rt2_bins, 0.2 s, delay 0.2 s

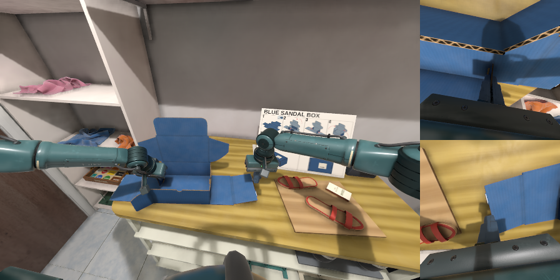R 525 -120 70, 1 0 -100, -13 99 0, 0. L 490 301 48, 39 3 -92, -7 100 0, 2. Base. Head 9 35. Camera 115 13 544, 81 13 -58, 15 -99 0

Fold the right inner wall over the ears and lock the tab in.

0 129 126 114 128 128 128 254 128 128 128 128 128 128 255 128 128 128 128 128
